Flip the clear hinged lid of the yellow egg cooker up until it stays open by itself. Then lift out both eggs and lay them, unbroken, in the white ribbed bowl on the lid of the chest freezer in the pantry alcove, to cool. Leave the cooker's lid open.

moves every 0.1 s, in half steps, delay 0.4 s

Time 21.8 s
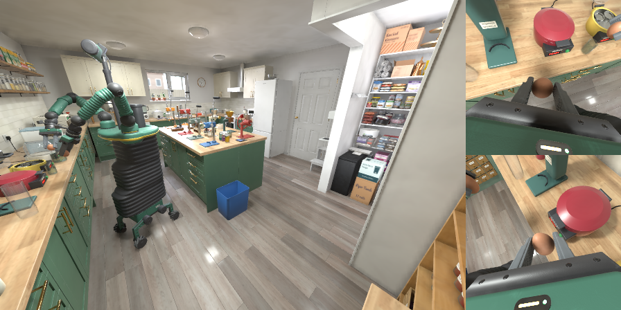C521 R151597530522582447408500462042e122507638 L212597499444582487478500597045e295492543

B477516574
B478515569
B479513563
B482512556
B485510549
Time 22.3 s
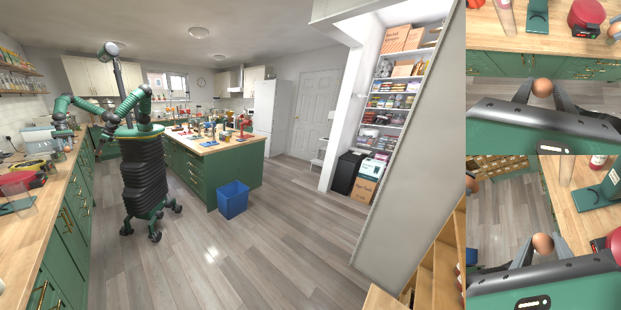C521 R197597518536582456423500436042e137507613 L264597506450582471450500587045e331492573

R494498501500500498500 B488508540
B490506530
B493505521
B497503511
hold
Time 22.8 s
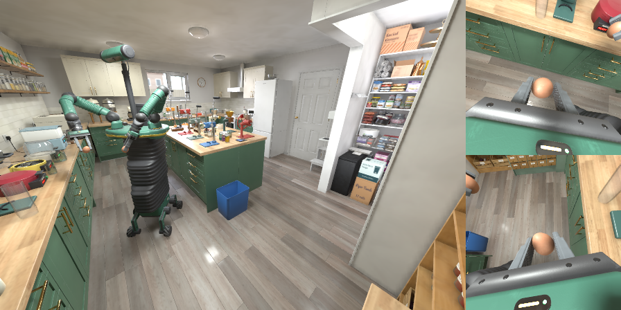C521 R232597518545582465439499421042e154507597 L300597521458582461432500574045e351492602

B504500502
B508501504
B511501507
B514502510
B518503513
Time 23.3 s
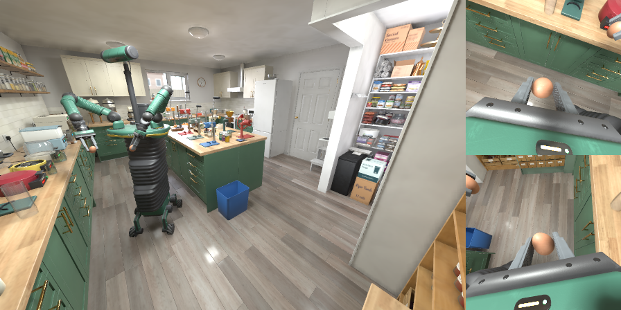C521 R240597519547582467443500418042e159507593 L308597526460582459429500570045e356492611

B521504515
B524504517
B528504520
B531504522
B534505524
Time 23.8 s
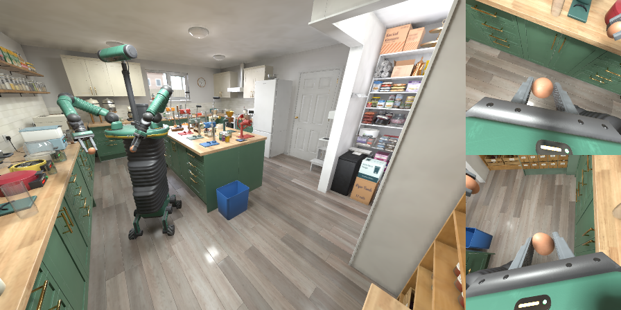C521 R246597511549582469446500416042e162507583 L314597520462582458426501567045e359492608

B537506527
B541507529
B543507531
B546508533
B549508535
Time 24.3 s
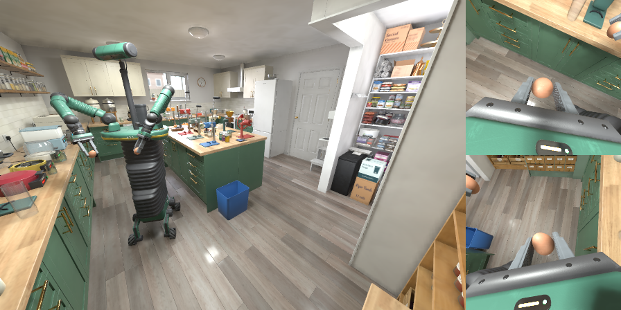C521 R262597494551582473453500412042e172507560 L328597509466582455421500561045e366492600

B552509537
B554509539
B556510541
B558510542
B561511543
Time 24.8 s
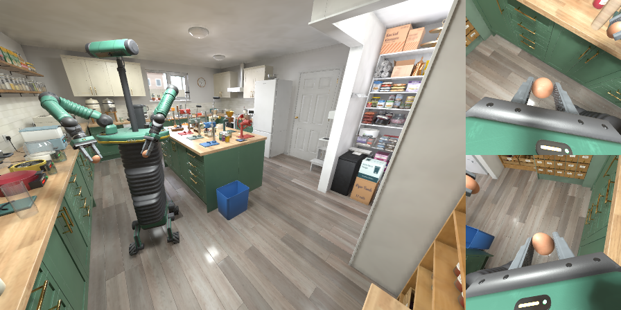C521 R289597471554582480465500406042e190507526 L353597494472582451414500551045e378492590

B563511545
B564512547
B566512548
B568512549
B569512550
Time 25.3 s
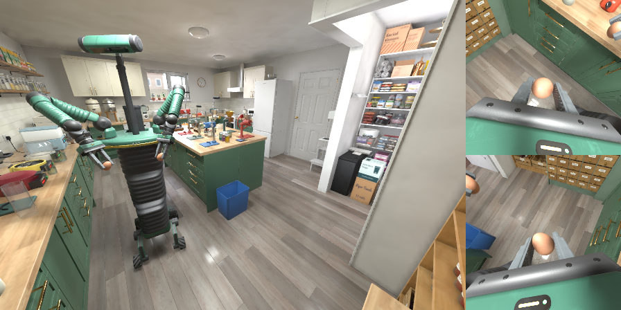C521 R326597446556582489480500402042e220507486 L385597480480582447407501536045e395492579

B570513551
B572514551
B573514552
B573513553
B573513553
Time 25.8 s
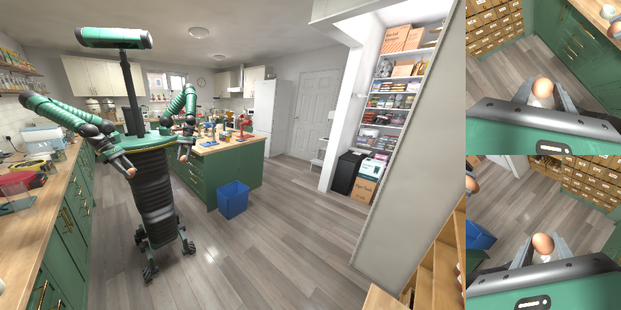C521 R379597425557582501501500400042e272507439 L431597469491582444401500516045e421492568

B574514553
B575514554
B575514554
B575514554
B574514554
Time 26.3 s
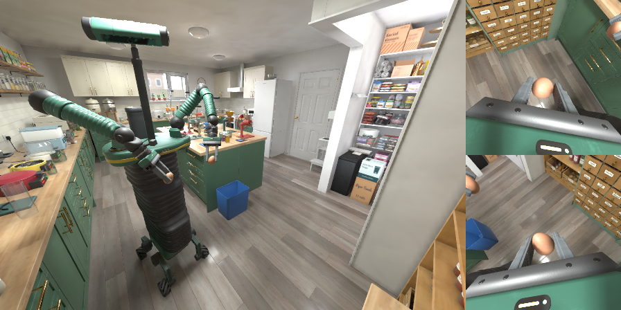C521 R429597415556582511519500402042e315507412 L472597468501582443400500498045e442492564

B574514553
B573514553
B573514553
B572513552
B571513551
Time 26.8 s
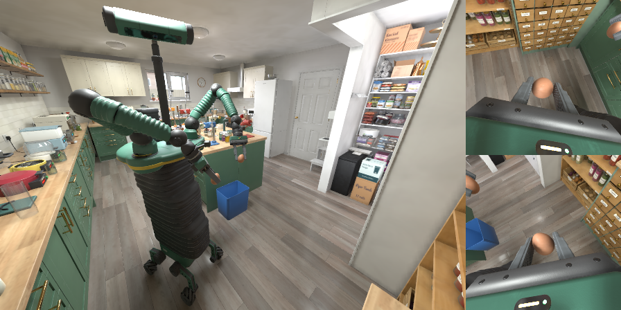C521 R493597415552582523541500409042e388507386 L522597477514582445403500476045e474492564

B570513550
B568512549
B567512548
B565512547
B564511546
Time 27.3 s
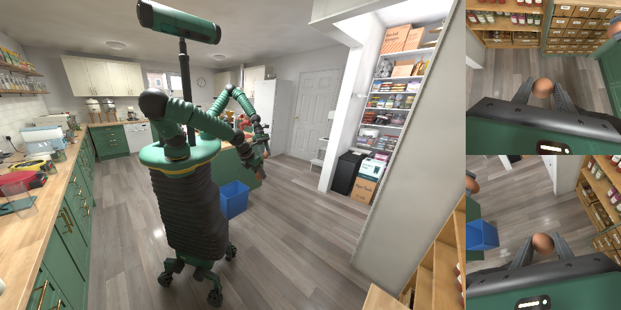C521 R542597426547582532556500417042e438507379 L560597492524582448409500459045e495492568

B561511544
B559511543
B557510541
B555509540
B553509538
